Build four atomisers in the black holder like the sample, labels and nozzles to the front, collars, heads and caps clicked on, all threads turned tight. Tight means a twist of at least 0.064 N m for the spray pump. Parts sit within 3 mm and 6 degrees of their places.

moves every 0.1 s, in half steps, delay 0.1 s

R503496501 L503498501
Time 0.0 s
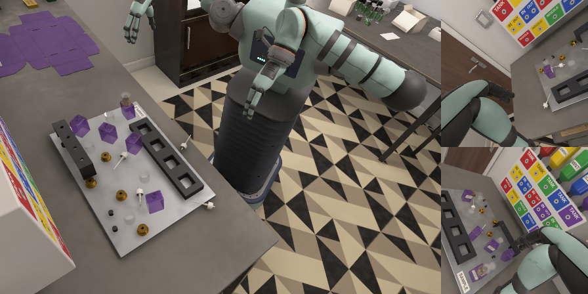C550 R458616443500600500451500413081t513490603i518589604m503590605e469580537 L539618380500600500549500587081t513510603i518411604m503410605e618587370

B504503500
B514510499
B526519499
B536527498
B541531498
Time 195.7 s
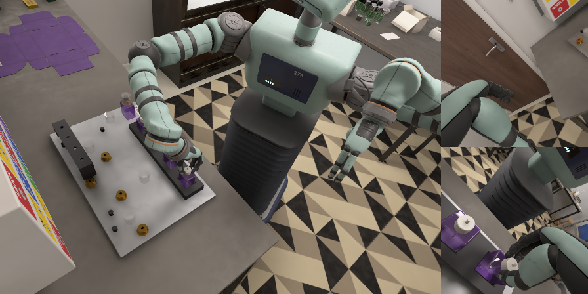C550 R500672361495598483581514556017t513522605i520552605m505552606e463621422 L585617338500600500550500587081t513510603i518411604m503410605e669593349

Ri500495500m500502500
Rt500504499i500499499m500497499
Rt501509498i499498499m500494498
R499498503500508500500
R501498502500546500500i499497499
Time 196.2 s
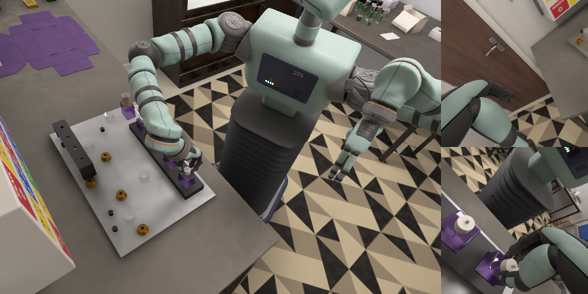C550 R500672361494599484583514555015t513523604i520551605m506551605e463621422 L585617338500600500550500587081t513510603i518411604m503410605e669593349

R503496501500586500500t500508498i499496499
R500496500500606500500t500509497i499495498m500495498
R500498500498610501500t501511497e472478550
R500498500498610501500t501512497i499494498m499494498
R501496497499610498500t502513496m499493497
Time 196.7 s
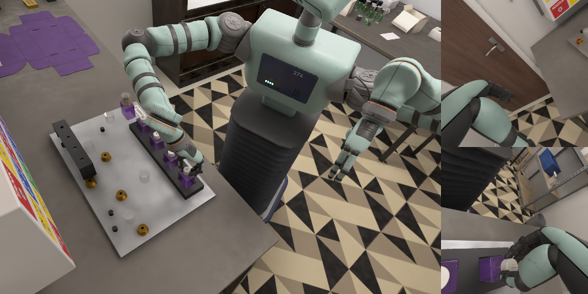C550 R500672361482598495593515466014t513524604i520551605m506551605e456616434 L585617338500600500550500587081t513510603i518411604m503410605e669594349

R499496498499610498500
R500496500500610500500t501513497
R500496500498610501500i499493498
R497496499498610501500
R497496499499610498500
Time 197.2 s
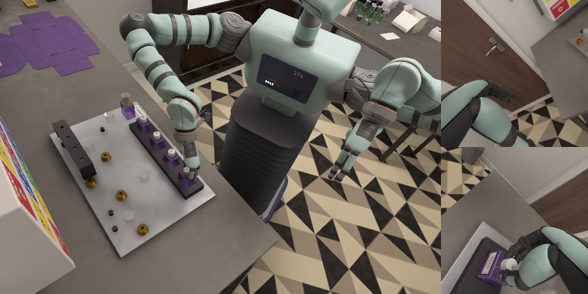C550 R500672361487598513518515403014t513524604i520551605m505551605e456607434 L585617338500600500550500587081t513510603i518411604m503410605e668593349

R498498501499610498500
R498498501498610501500
R497496502501610502500
R498496504500610500500
R498496504500604500500
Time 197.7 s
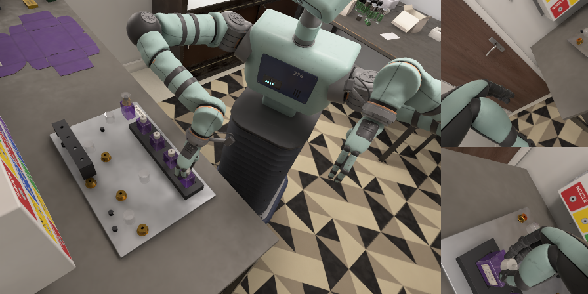C550 R499672361504598517426514434014t513524604i520550605m505551605e467599420 L585617338500600500550500587081t513510603i518411604m503410605e668593349

R499496503501566502500
hold
hold
hold
hold
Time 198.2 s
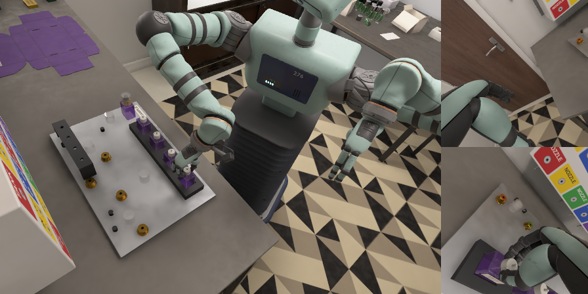C550 R499672361508598515410514458014t512524604i520550605m505551605e472596416 L585617338500600500550500587081t513510603i518411604m503410605e668593349

hold
Rt501510497i499495498m500495498
Rt500503499i500498499m500498499
R500496504500498500500t500499500i500501500m500501500
R500496504500490500500t500499500i500502500
R501498502500452500500t500499500i500502500m500502500
